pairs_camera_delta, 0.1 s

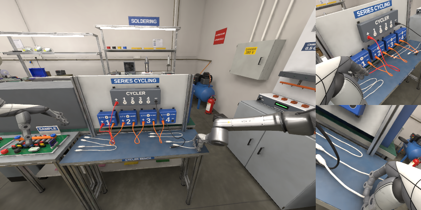R 264 293 715, -14 89 44, -1 -44 90, 0, tips 19 46 122, 26 55 123, 7 48 68, -11 47 60. L -435 105 422, 33 89 33, -26 42 -87, 104, tips 9 10 133, 25 -112 135, 6 -113 135, -11 -113 131. Base. Camera 1339, 0 -90 -44

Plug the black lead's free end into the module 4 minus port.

R: position x=+0 y=+0 z=+0 grip=+1 thumb thumb_x=+1 thumb_y=+14 thumb_z=-6 index index_x=-4 index_y=-11 index_z=-7 middle middle_x=+0 middle_y=+0 middle_z=+0 ring ring_x=+0 ring_y=+0 ring_z=+0 | L: position x=+0 y=+0 z=+0 rotation rx=+0.0 ry=+0.0 rz=-0.1 | base forward=+0 left=+0 turn_left=+0.0
